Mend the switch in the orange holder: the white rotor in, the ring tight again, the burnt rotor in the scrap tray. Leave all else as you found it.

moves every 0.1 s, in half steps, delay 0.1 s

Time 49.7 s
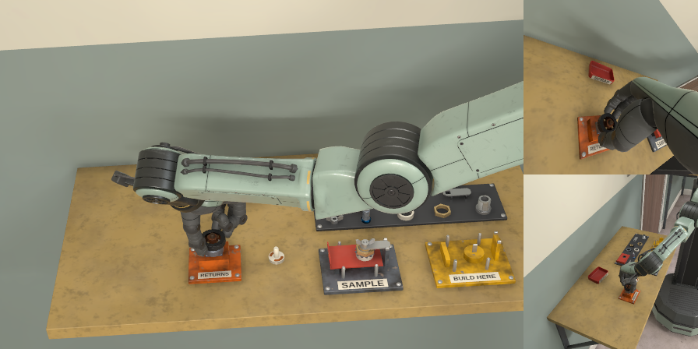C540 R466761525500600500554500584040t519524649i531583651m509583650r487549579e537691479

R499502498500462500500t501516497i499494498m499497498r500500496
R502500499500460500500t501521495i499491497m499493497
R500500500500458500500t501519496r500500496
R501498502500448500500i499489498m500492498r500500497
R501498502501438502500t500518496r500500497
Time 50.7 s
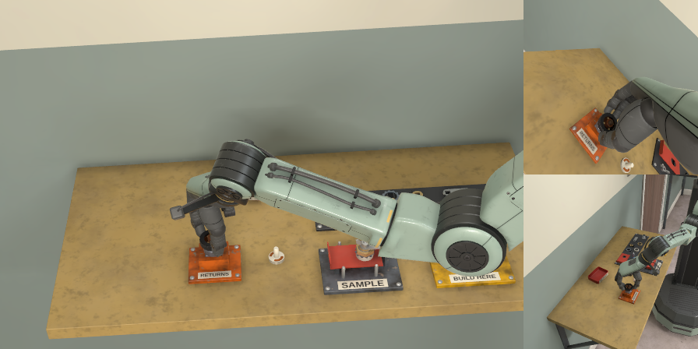C540 R466762525501600500457501590037t520527649i532583650m508583650r487550571e563718476

R501500502500432503500
R500500500500434500500
R500500500500436500500r500501499
R500500500498438501500
R501498502498438501500
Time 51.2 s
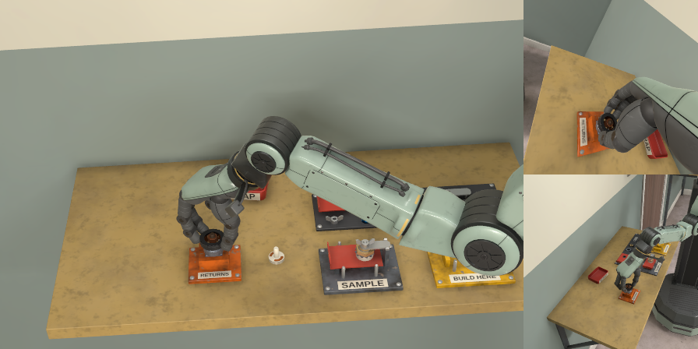C540 R466762525501600501412500548037t520527649i532583650m508583650r487551568e572722480

R501498502498436501500
R500500503497436500500
R500500503497434500500
R501498502497434500500
R500498500497432500500t499518496
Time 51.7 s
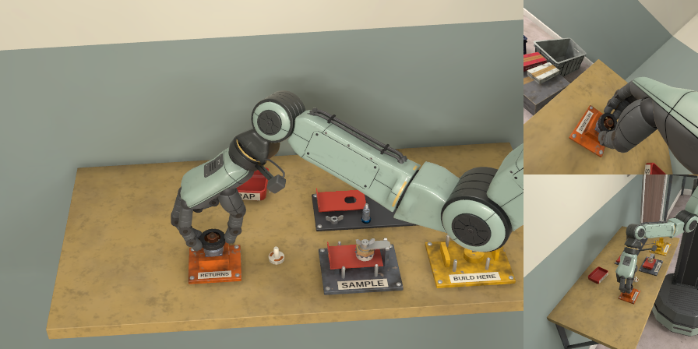C540 R467761525500600501402500482037t520527649i532583650m508583650r487552568e569717491

R498498501497430500500
R500498503497432500500
R500496503499436498500
R500494500499440498500
R500494500499448498500
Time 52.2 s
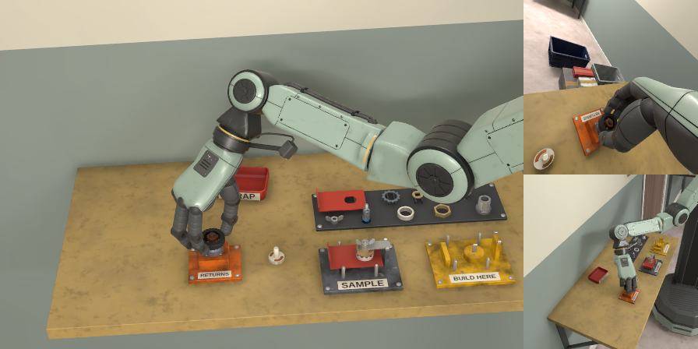C540 R466761525500600501427500432037t519527648i532583650m508583650r487552568e559706501

R500494500499458498500
R500494500499464498500
R500492500499466498500
R500488500500470500500
R499488498500478500500
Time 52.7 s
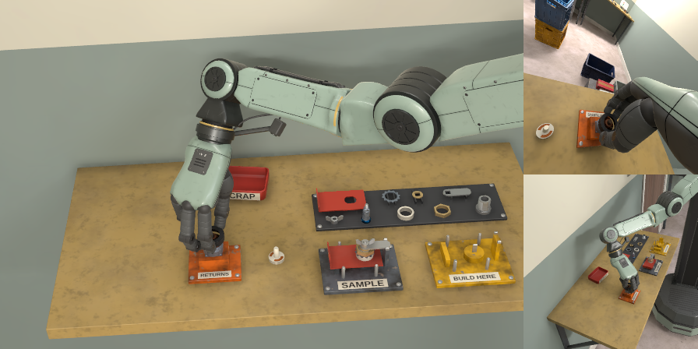C540 R466760525500600500460500408037t518527648i532583650m508583650r487552568e545684509

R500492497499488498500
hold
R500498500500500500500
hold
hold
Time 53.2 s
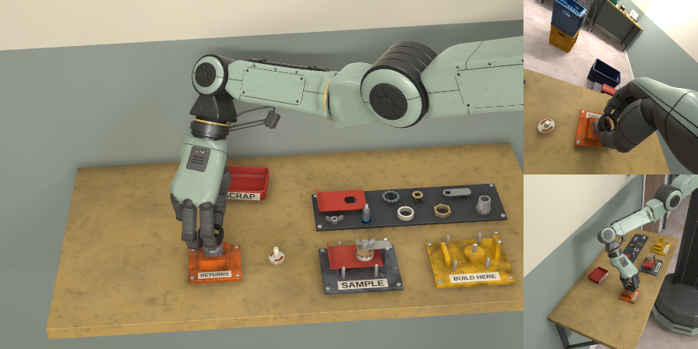C540 R466759525500600500465500406037t518527648i532583650m508583650r487552568e542678511

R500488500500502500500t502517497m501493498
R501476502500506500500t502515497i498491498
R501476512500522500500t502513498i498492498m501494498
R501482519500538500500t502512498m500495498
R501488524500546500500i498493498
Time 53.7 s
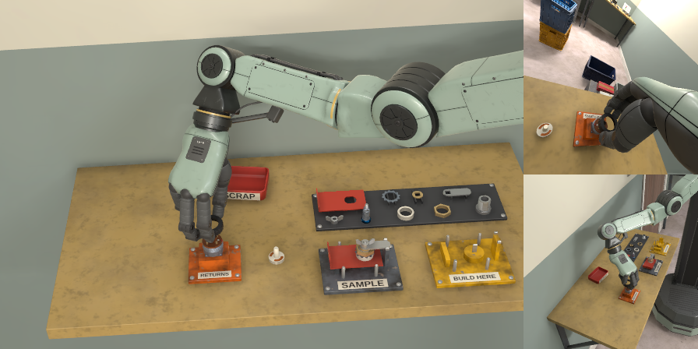C540 R466754527500600500450500413037t518527649i531582650m509583649r487552568e548690509

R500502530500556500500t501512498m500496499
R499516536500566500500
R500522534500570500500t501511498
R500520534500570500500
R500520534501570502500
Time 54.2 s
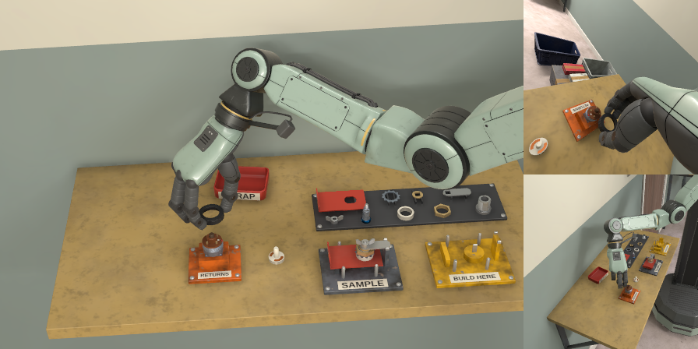C540 R466757536501600499410501457037t518527649i531582650m508583649r487552568e560705504

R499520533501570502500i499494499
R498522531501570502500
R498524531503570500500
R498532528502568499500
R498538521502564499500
